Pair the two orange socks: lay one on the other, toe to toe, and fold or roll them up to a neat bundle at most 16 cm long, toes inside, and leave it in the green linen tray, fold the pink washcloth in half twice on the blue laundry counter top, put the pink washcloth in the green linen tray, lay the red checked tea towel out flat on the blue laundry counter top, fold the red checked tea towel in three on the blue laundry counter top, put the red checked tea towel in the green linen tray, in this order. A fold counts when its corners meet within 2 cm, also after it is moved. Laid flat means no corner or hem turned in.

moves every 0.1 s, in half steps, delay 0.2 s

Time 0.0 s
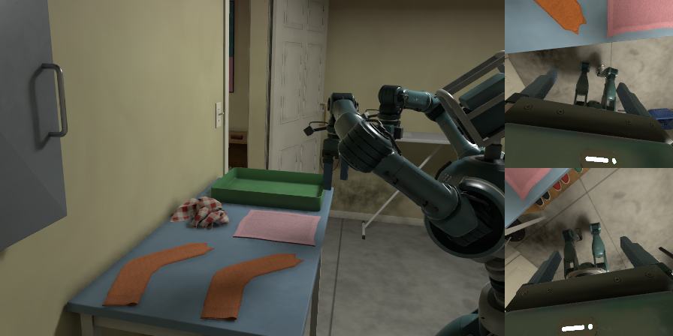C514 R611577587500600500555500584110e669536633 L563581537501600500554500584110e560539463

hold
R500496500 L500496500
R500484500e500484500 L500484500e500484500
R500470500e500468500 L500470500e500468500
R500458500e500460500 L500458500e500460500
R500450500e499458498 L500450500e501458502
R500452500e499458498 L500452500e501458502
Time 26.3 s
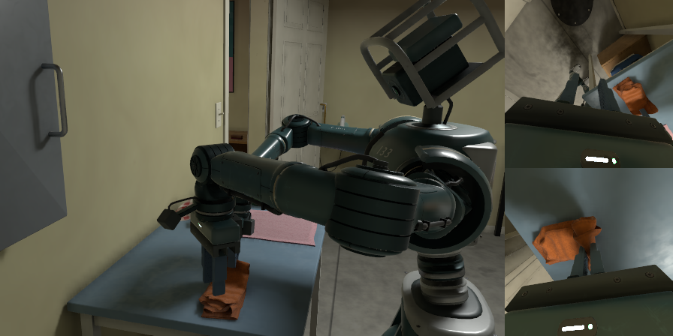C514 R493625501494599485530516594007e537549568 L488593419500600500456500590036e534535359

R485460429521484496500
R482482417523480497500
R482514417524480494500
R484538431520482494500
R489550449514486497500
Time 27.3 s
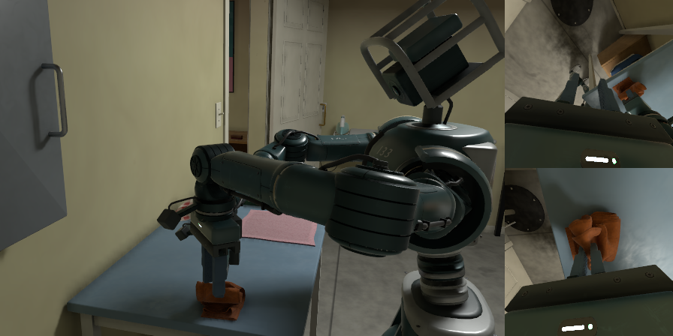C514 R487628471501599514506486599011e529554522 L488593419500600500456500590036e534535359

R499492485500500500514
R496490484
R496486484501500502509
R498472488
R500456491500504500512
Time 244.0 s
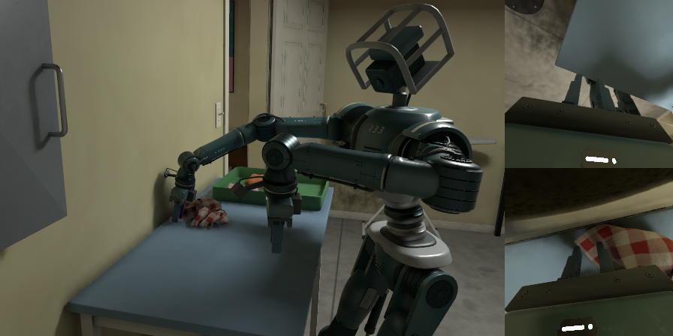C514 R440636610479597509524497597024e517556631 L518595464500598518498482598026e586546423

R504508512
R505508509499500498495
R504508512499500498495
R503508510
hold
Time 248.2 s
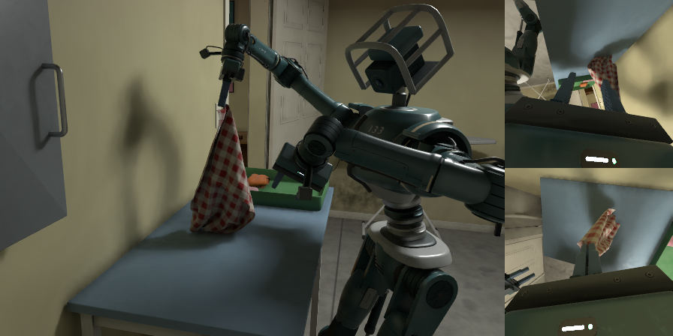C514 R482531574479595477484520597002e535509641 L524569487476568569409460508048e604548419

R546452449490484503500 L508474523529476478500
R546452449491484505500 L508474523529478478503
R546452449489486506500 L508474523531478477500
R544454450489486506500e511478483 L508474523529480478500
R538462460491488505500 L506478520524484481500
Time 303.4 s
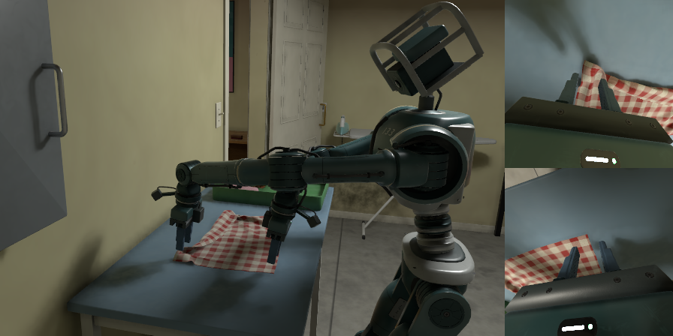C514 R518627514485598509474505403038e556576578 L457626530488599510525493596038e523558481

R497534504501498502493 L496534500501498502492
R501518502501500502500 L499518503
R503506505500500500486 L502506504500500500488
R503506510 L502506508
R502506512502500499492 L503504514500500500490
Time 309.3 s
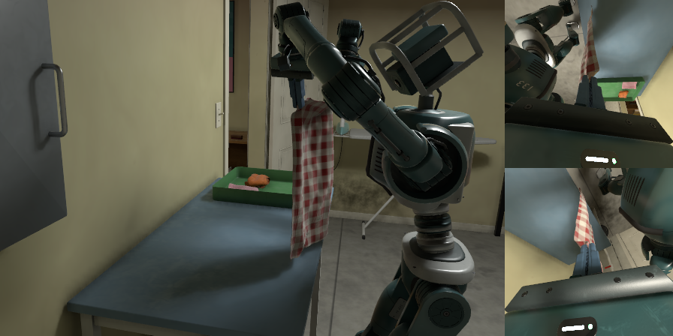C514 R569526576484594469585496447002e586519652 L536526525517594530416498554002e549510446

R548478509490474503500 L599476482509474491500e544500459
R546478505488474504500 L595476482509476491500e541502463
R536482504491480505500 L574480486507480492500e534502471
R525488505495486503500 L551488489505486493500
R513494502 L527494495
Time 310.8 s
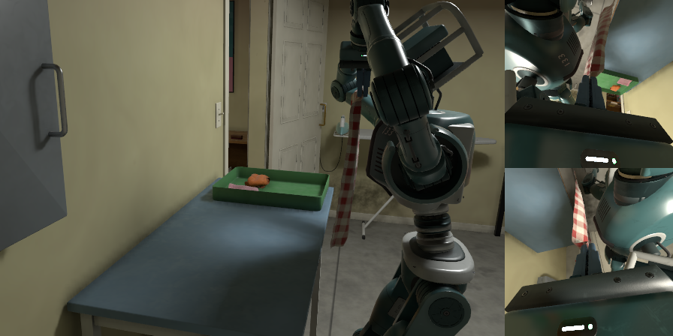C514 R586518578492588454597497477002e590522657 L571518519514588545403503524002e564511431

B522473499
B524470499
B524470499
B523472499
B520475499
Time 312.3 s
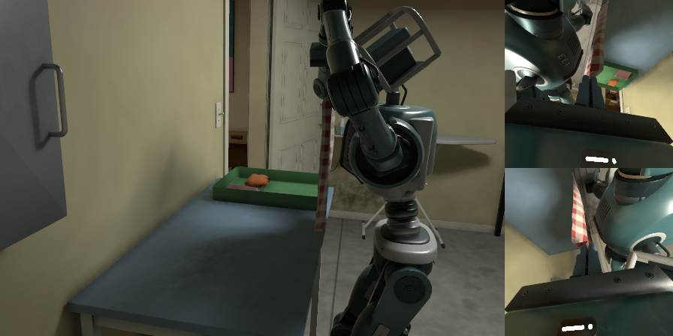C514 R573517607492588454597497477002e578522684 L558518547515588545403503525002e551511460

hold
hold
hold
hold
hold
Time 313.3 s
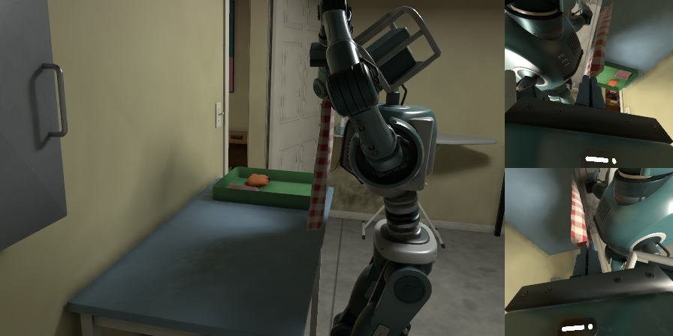C514 R573517607492588454597497477002e578522685 L558518547515588545403503525002e551511460

hold
hold
hold
hold
hold
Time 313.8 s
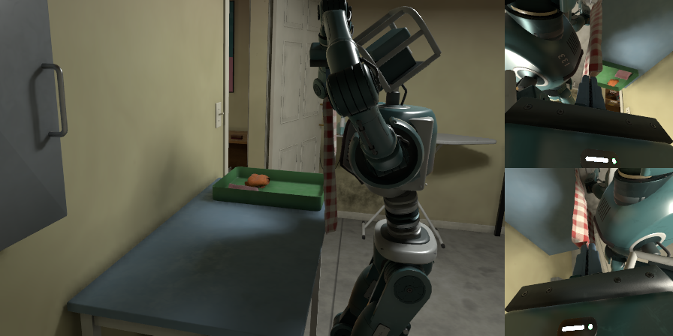C514 R573517607492588454597497477002e578522685 L558518547515588545403503525002e551511460

hold
hold
hold
hold
hold
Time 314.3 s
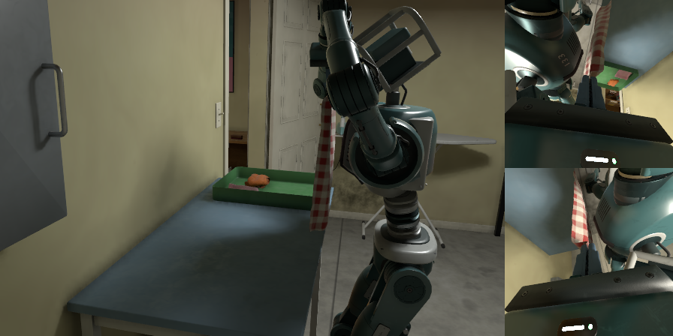C514 R573517607492588454597497477002e578522685 L558518547515588545403503525002e551511460

hold
hold
hold
hold
hold
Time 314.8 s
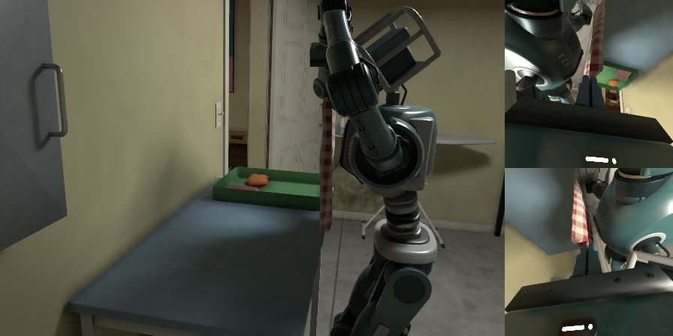C514 R573517607492588454597497477002e578522685 L558518547515588545403503525002e551511460

hold
hold
hold
hold
hold
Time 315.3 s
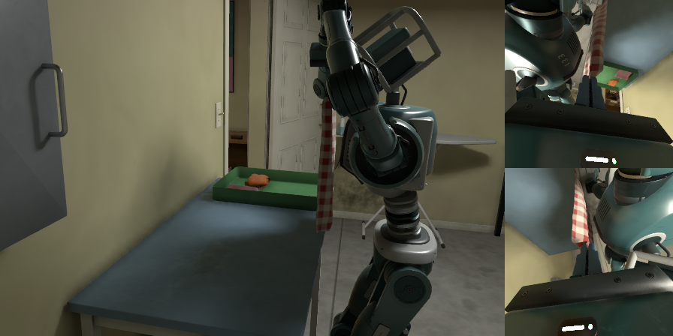C514 R573517607492588454597497477002e578522685 L558518547515588545403503525002e551511460

hold
hold
Le487506505
Le470514511
Le461518516
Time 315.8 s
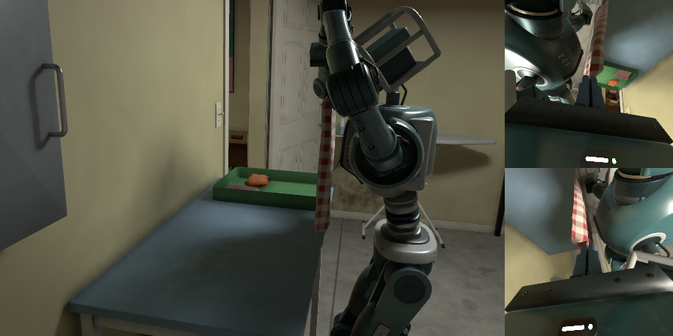C514 R573517607492588454597497477002e578522685 L558518547515588545403503525002e551511460

Le460520519
Le459520521
Le460520523
Le459520526
Le459520530
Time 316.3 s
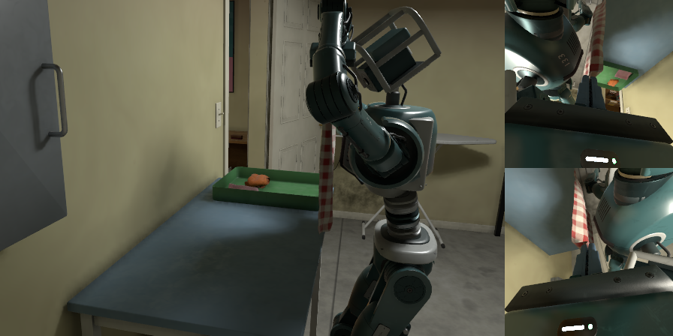C514 R573517607492588454597497477002e578522685 L558518547514588545403503525002e541515464

Le459522533
Le459522537
Le460522541
Le461522545
R504502500503498496500 L502502499495500498500e471512540
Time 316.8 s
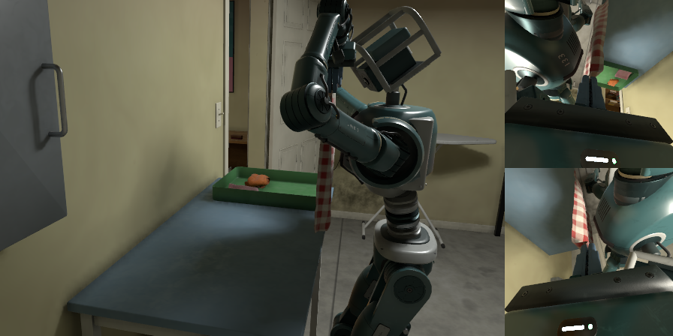C514 R573517607492588454597497477002e578522685 L558518547514588545403503525002e529521472

R509504500509498491500 L508504498489502497500e487498527
R513506500512498489500 L512508498484502495500
R515506499513498486500 L516510496479502495500
R516508501515496485500 L517508498478502493500
R516508501517496485500 L515508499478504493500
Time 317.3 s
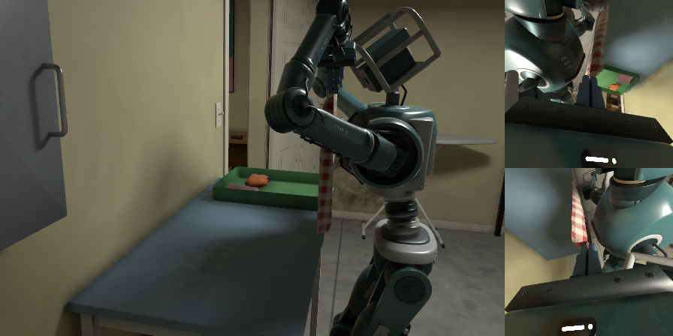C514 R575518607497591459597493477002e577521683 L560519547517591538404507525002e523523482

R516508501517496485500 L514510497480504492500
R516508501514496484500 L516510496480502492500
R516514501514498484500 L516516496479502495500
R516526501515498485500 L514526497479504495500
R512542501511498490500 L510542497487502496500e483520515
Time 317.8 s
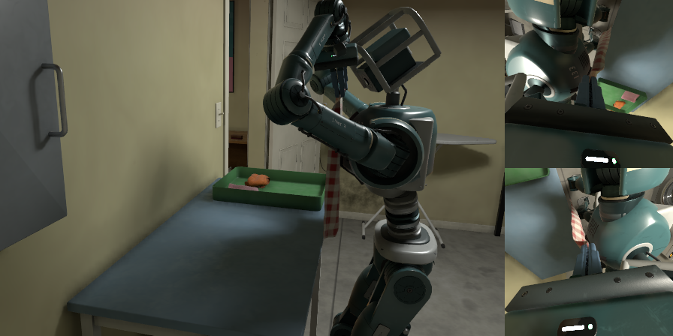C514 R579520607512595473596482479002e573517678 L564521546524595518405519525002e522519488

R504558500504498495500 L504558500494500497500e480536501
R500570500 L500570500
R500572500 L498572501
R503564501 L500564500
R501554502 L500554500
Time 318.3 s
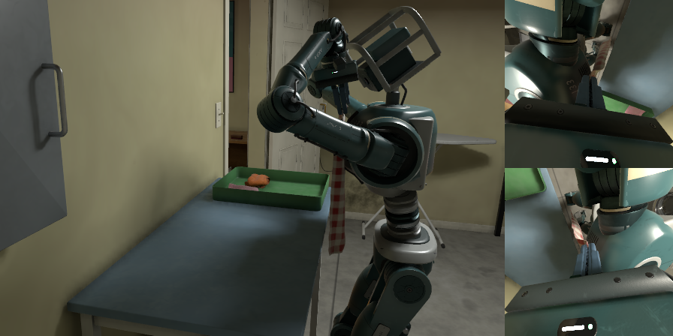C514 R581534607520596481595476479002e571522680 L566535545527596507406524525002e519525489

R500536500 L500536500
R500514500 L500514500
R500502500 L500502500
hold
hold
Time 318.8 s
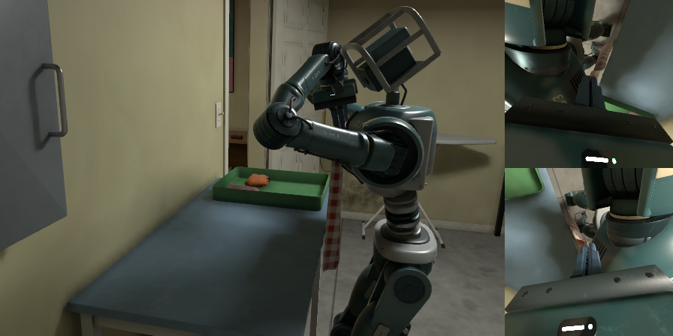C514 R582546607520596481595476478002e571529683 L566547545527596507406524525002e517533487

hold
hold
L499498498
hold
hold
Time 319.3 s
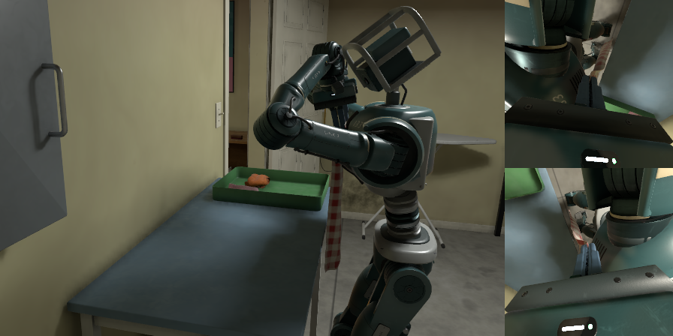C514 R582546607520596481595476478002e571529683 L566547545527596507406524525002e517533487

hold
hold
hold
hold
hold
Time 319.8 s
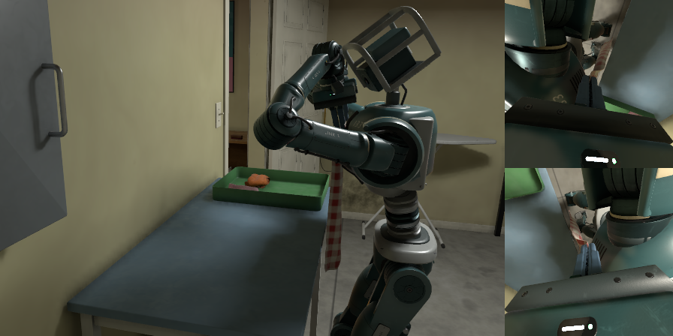C514 R582546607520596481595476479002e571529683 L566547545527596508406524525002e517533486

hold
hold
hold
hold
hold
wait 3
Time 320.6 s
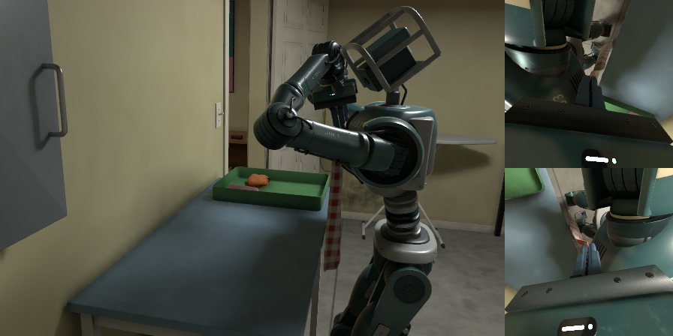C514 R582546607520596481595476479002e571529683 L566547545527596507406524525002e517533486

hold
R496502500 L496502502
R478508505 L478508505499500503500
R456518511501500502500 L456518511500500504500e503510485
R435526518503500505500e497524506 L434526516500500504500e515502468
R420532519504500507500e505518509 L420530519499500507500e516494462
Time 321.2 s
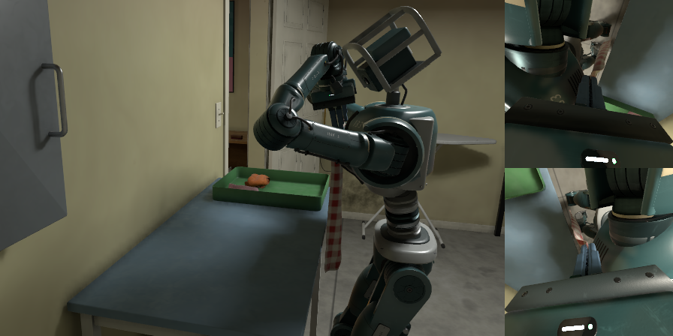C514 R580547607520596481595476479002e571530683 L564547546526596507406523525002e517534487

R414534520504500507500e514502510 L415534519500500509500e513496473
R413536523504500507500e514500509 L415534522500500509500e507498483
R413536523504500507500e506500503 L415534522500498509500e500504496
R413536523504502507500e500502500 L414536520500498509500e501502497
R415538522505502509500e492510497 L414540520502500508500e498506501
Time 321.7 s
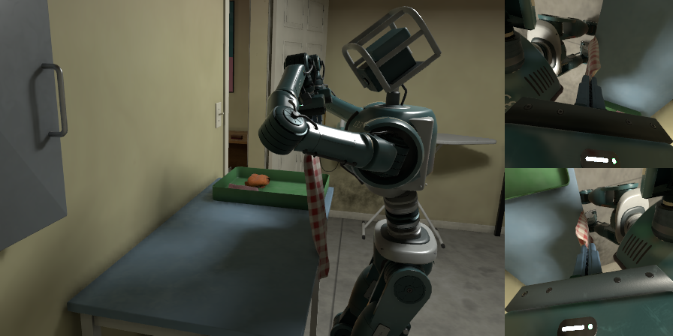C514 R558555612515598484596482478002e572534685 L543556551521598507405518525002e520534480

R416542521505500509500e484520495 L416542521502500508500e491516509
R418548520504500507500e481524494 L420546519499500507500e488522515
R420552519503500505500 L420552519499500507500e487524518
R422554518503500505500 L423556520499500507500
R424558519503500505500 L427558520
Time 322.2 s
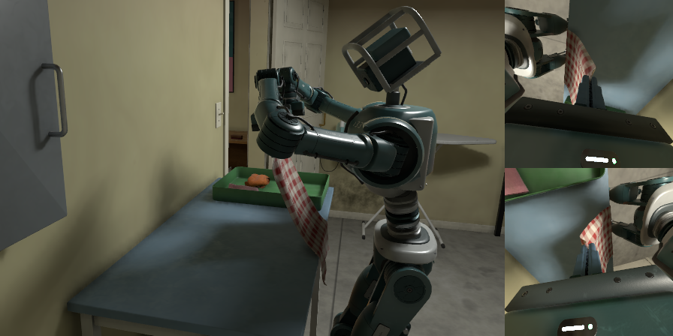C514 R535567618509599487596488476002e569538684 L520568556514599507404512525002e518537481

R428562517503500505500 L431560518500498504500
R430564516503500505500 L431564518498498505500
R430566516503500505500 L432566517498500505500
R432566517503500505500 L432566517500500504500
R432566517503500505500 L432564517500500504500
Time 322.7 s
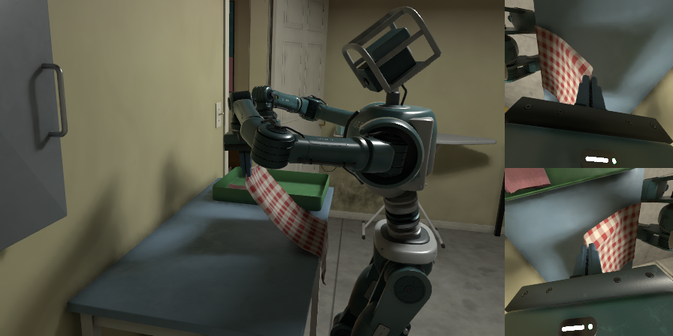C514 R515584623506599490597492476002e563546681 L500584561510599506403508524002e515545487

R430566516503500505500 L432566517500500504500
R430566516 L432566517501500506500
R431566516502500504500 L434566516499500507500
R434566516505500504500 L435564518
R436564515504500507500 L437564517500498504500
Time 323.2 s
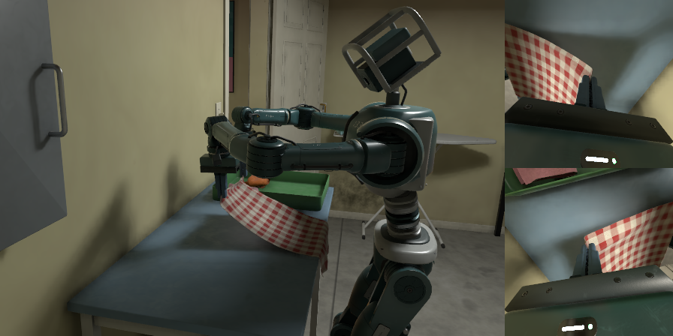C514 R496602628504600492597495476002e556554674 L481603566507600505403505525002e512553496

R438562515504500507500 L442564514499498507500
R444564514503500505500 L447562514
R450562512503500505500 L451560514501500506500
R453560513504500507500 L455560512499500507500
R454554511504500507500 L456554511499500507500
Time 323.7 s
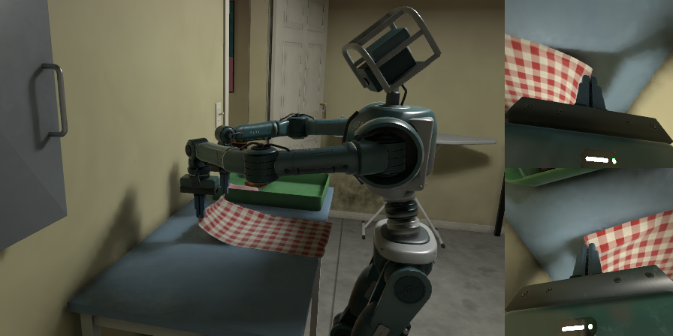C514 R480620632500600495597498476002e549561663 L465620569502600504403501524002e510561509

R455548510503500505500 L459548512
R456534511 L461534511
R460518510 L464520510
R478508505 L480510506
L495506503501500502500
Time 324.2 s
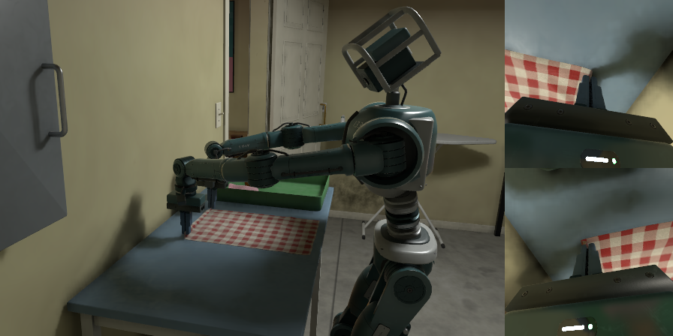C514 R467634635497600497597502476002e543567648 L453634573499600504403498524003e512567524

R496500502502502504500
hold
hold
R495500503500500504510 L495502503503500505510
R492500502500500509522 L490502503505500509521
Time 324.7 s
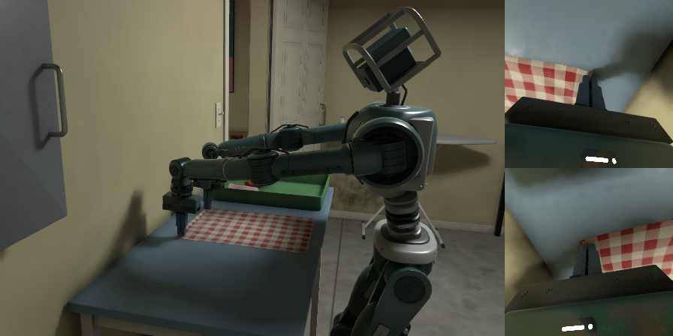C514 R465635636495600497597504476002e541568642 L450635573498600504403497524003e513567529

R492500502501500511500 L491502505506498511500
R490498503501500511500 L491502505506498511500
R485498501501500511500 L487502505506500511500
R481500503502500512500 L483502507504500512500
R479500504502500512500 L480502506504500512500
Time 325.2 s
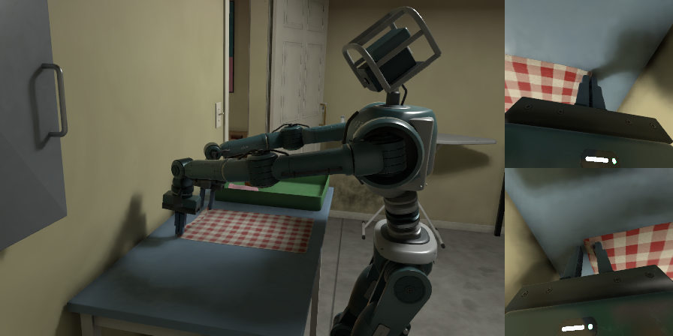C514 R463635637488599498596511476024e543568648 L448634574490599507403489523003e512567524

R480500506502500512500 L480500506505500513500
R479500504504500512500 L480500506505500513500
R482498505503500510504 L482496505504500512504
R490480503502500508500 L490478503
R504460500501502502508 L504458498499500503506
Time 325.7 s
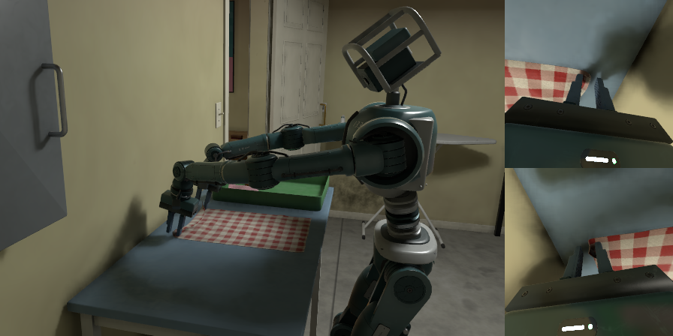C514 R457635638477597501594523476024e543568649 L443635575479597510405477523024e512568522

R529452494500500491500 L526450493496500493500
R548456493499500480504 L544456486491500482504
R559468492498500474500 L554468483489500474500
R562480488498500470500 L554480483488500472500
R552490491498500474500 L544488486491500478500
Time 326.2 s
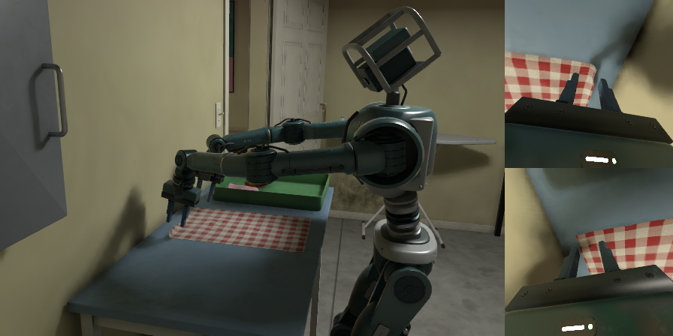C514 R462626637480598501595519476038e545563655 L447625574482598508405481523038e510563518

R535492493500500482500 L533492490493500483500
R519496497499500489500 L519496493495500491500
R505500497500500496503 L505500497498500496503
hold
hold
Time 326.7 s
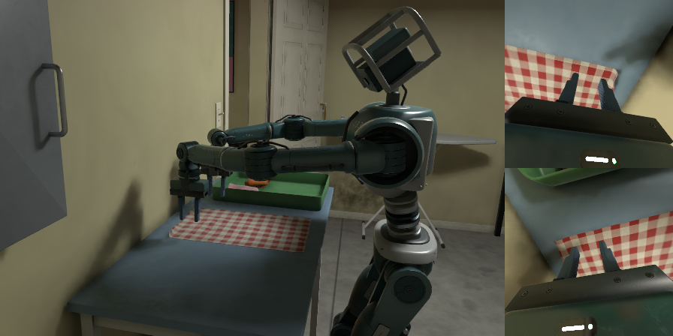C514 R473622635500600500597500476038e545561657 L457622570500600500403500524038e510560517

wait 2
R500500500
hold
L501502502
hold
L500502500
hold
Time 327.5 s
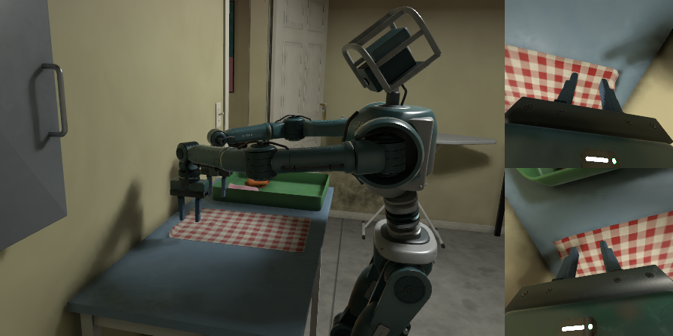C514 R473622635500600500597500476041e545561656 L457622570500600500403500524041e510560517

hold
L484516504502500508484
L466532509505500518467
L455546512506500524500
L448552513508500528471
L455544512506500524500
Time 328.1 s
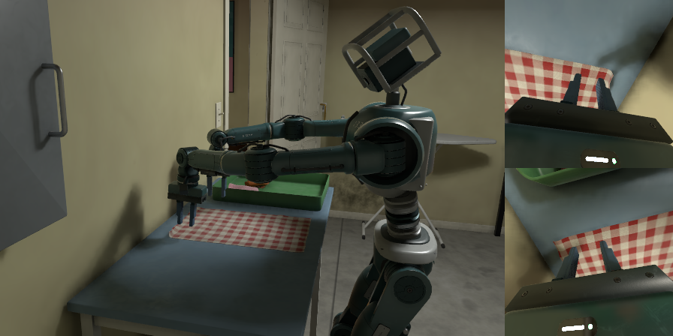C514 R473622635500600500597500476041e545561656 L452627572491600502403491524024e510562518

L463530508505500518500
L468516508502500512500
L470506507502500508500
L470502507501500506500
L471500506501500506500
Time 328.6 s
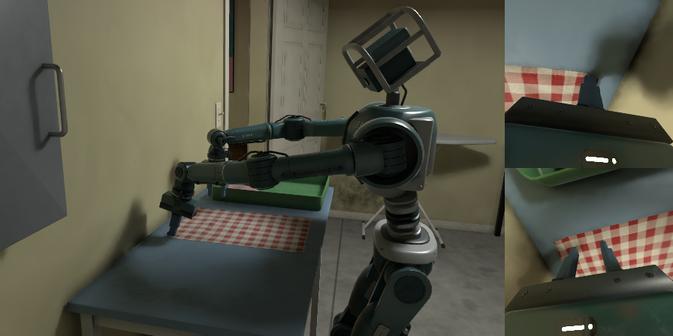C514 R473622635500600500597500476041e545561656 L441636574474596506406474523000e511568522

L479484507
L488468504502500504514
L513458495500500496500
L539458489496500484527
L556462486495500478500
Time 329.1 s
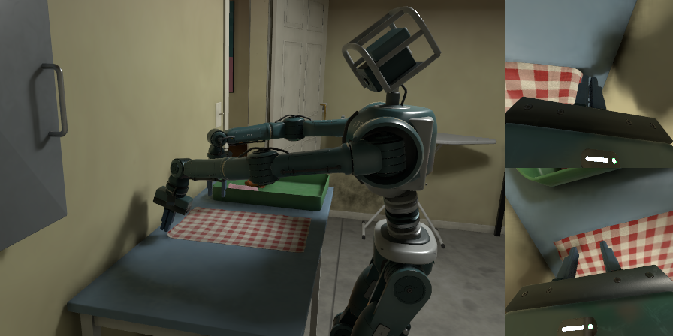C514 R473622635500600500597500476041e545561656 L436631576471595507407470523008e512567529

L564470485493500474518
L555478485492500477500
L540484490495500482500
L522492495
hold
